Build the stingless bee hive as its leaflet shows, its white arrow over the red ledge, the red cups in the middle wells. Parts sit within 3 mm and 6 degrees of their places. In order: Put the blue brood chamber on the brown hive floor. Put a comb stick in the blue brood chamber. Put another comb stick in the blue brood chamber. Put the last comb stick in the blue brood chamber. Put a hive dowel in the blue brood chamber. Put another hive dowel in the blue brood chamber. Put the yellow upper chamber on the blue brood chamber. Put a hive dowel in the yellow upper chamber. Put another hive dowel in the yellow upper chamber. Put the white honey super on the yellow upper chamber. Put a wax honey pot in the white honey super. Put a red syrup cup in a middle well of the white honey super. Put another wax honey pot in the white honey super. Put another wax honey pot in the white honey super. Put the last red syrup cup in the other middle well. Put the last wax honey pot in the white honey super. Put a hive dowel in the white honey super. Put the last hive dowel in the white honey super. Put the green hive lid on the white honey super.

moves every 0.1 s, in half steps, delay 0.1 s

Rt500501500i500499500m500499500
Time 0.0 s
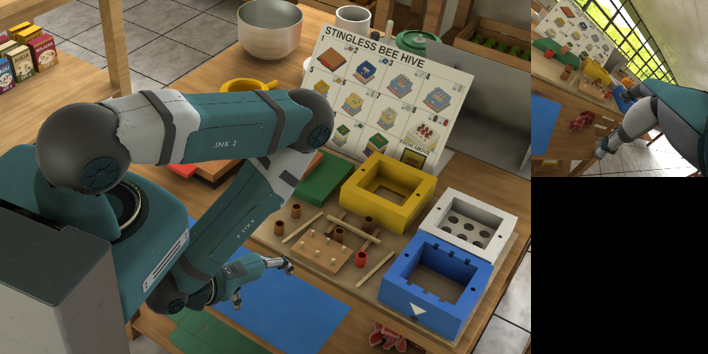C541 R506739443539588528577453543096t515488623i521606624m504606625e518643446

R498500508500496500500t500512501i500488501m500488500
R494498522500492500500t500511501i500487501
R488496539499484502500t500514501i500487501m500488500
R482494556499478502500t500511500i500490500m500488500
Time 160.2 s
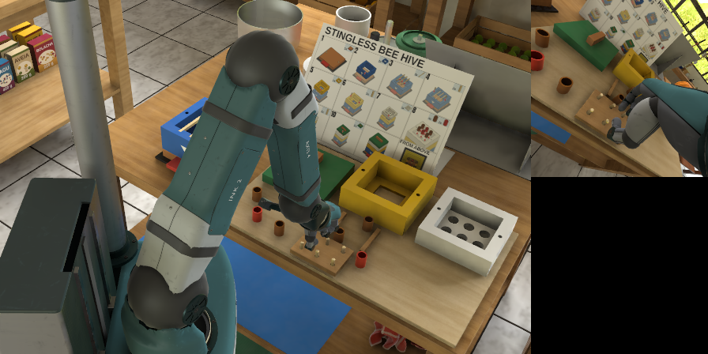C541 R537746480500600500563500578008t517530607i518564608m506544574e503611432

hold
R498512499
R499524497
R499532497
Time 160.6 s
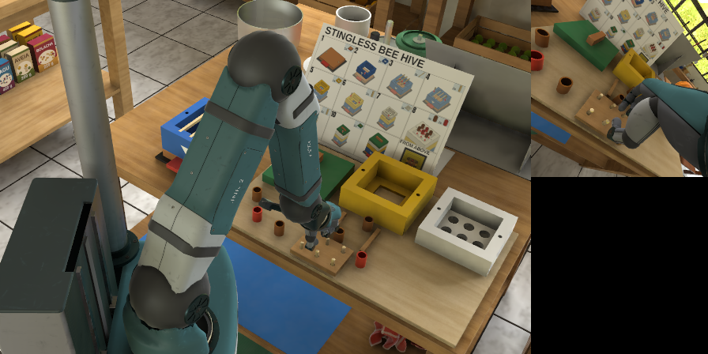C541 R537748480500600500563500578008t517530607i518564608m506544574e504613434

R499532497
R501530498
R500526500
R500514500
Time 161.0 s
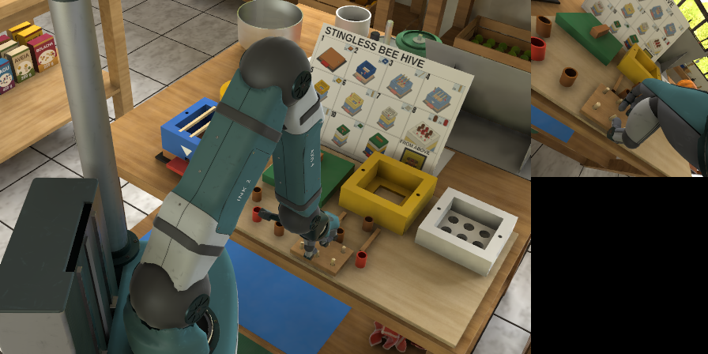C541 R537754480500600500563500578008t517530607i518564608m506544574e508617438

hold
hold
Rt501505500i501495500
hold
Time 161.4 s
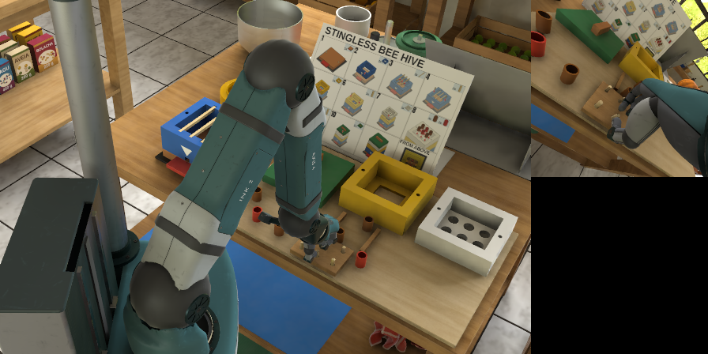C541 R537756480500600500563500578008t517531607i518564608m506544574e508618438

Rt500504500i501495500
Ri501495500
Ri500495500
Rt500497500i500495500
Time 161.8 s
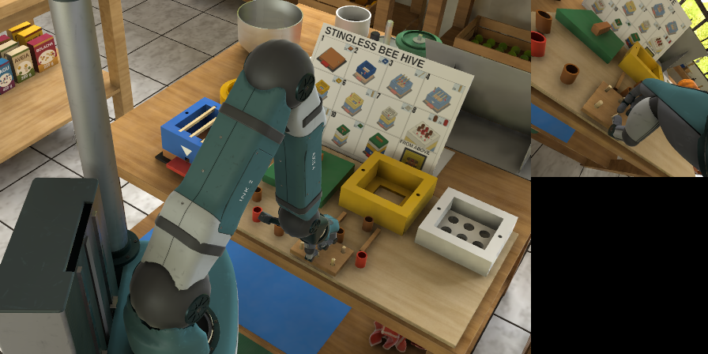C541 R537756480500600500563500578000t518535607i519557608m506544574e508618438

Rt500498499
Rt500501498i500498498m500500499
Rt501505498i501497498m500500497
hold
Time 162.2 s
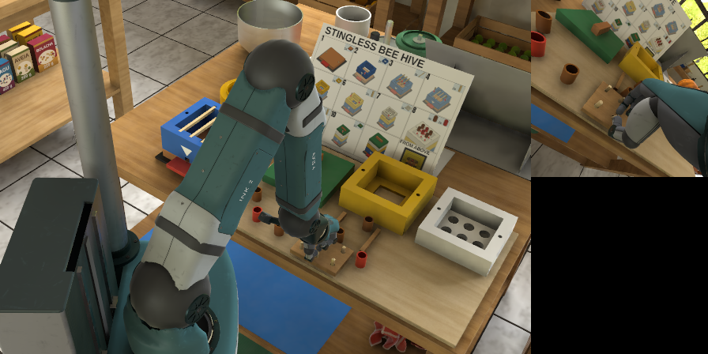C541 R537756480500600500563500578000t517534606i519553608m506543574e508618438

Rm500500497
Ri500496498m500500497
Rm500500497
Rm500500497
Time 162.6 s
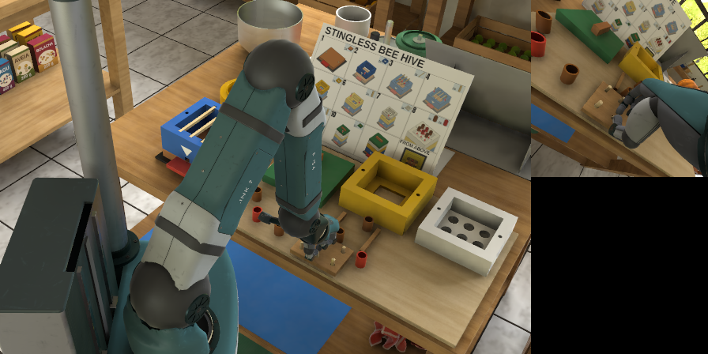C541 R537755480500600500563500578000t518535606i519554608m507544570e508618438

hold
R500498500i501496498m500500497
R500494500
R500488500
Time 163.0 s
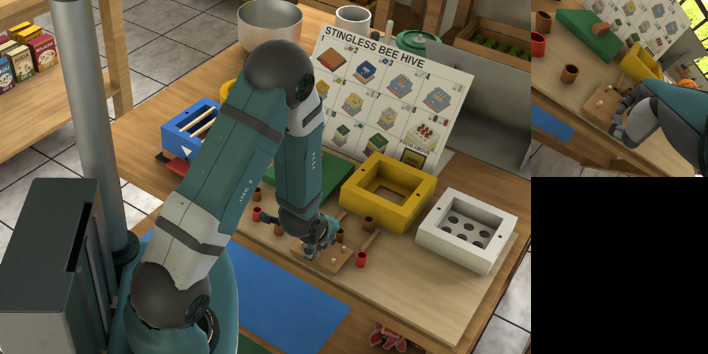C541 R537755480500600500563500578000t518535606i519554608m507544566e508617438

R500480500t500504498m500501498
R496472503
R494464508500498500500
R483460521500492500500
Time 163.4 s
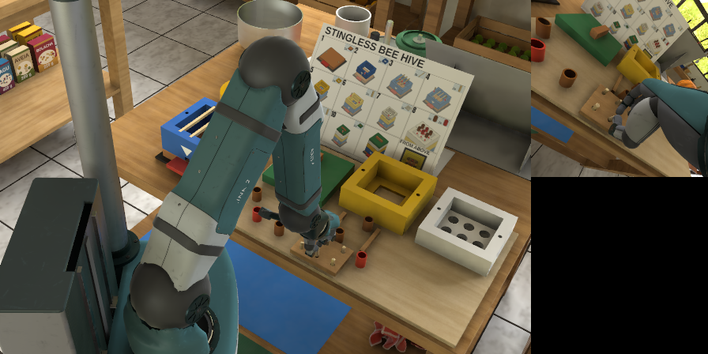C541 R537751480500600500563500578000t518535606i519554608m507545564e504613434

R469456541500486500500
R454458562500480500500
R440466578499476502500
R432474585499476502500
